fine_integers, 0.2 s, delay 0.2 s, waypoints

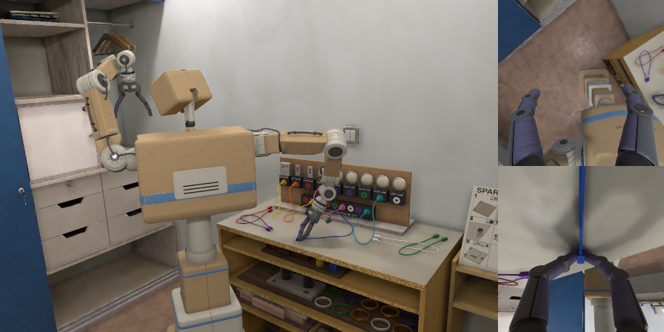R 39 -456 17, 12 50 -86, -98 22 0, 11, tips 0 -14 147, 0 13 147. L 333 197 588, 15 -1 -99, 0 -100 1, 126, tips 0 75 146, 0 -74 147. Base. Camera -1449 216 741, 93 -28 -23, -30 -95 -5
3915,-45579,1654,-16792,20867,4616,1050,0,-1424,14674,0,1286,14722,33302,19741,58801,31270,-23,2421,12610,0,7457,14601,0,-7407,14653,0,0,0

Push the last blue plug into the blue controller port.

3851,-45481,1492,-16716,21040,4660,0,0,1315,13025,0,-2494,12176,33327,19744,58818,31250,-21,2420,12610,0,7458,14600,0,-7410,14652,41,25,1
